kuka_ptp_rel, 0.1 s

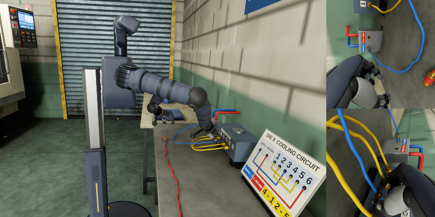R joints 79 38 -120 88 -6 -15 42, 627 -142 940, 65 -13 -75, 19 98 0, 7, tips 16 31 124, 16 63 125, 6 43 68, -10 41 61, -21 40 55. L joints 74 16 -126 123 21 -115 86, 387 135 972, 22 67 -70, -95 31 -1, 19, tips 15 -23 124, 15 -71 125, 7 -44 74, -10 -41 66, -22 -40 59. Torso joints 846. Base. Camera -15 -1165 1459, 26 93 -27, 97 -26 3

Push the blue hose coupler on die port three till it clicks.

R: PTP_REL {A1 -0.12, A2 0.01, A3 0.09, A4 -0.06, A5 -0.09, A6 0.03, A7 0.02}
R: GRIP(3.4)
R: SET_thumb({thumb_x 0.2, thumb_y 2.1, thumb_z 0.0})
L: PTP_REL {A1 -0.19, A2 -2.33, A3 -1.01, A4 -1.76, A5 2.12, A6 0.22, A7 2.50}
L: GRIP(19.2)
